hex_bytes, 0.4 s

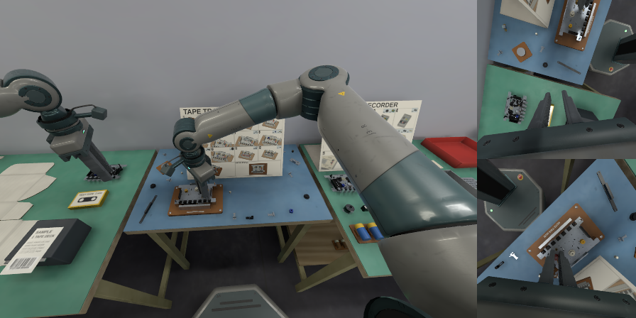R -129 503 337, 0 100 0, -67 0 74, 10. L -420 389 331, 0 100 0, 46 0 -89, 29. Base. Camera 559, 0 70 71, 100 0 0

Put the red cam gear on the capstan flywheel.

7FF7FF808800800800FFF800800800800800800C64800800800
